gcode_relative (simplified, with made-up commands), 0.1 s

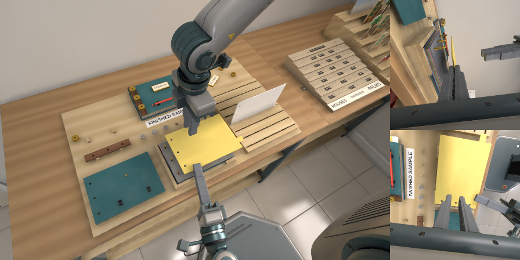R 483 139 188, -1 0 -100, -100 1 1, 18. L 399 155 86, 96 -27 1, -1 0 100, 2. Base. Camera 201 310 695, 45 -30 -84, -47 -88 6

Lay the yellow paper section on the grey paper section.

T2 G91 G1 X0.0 Y0.0 Z0.0 A0.0 B0.0 C0.0 S0.0
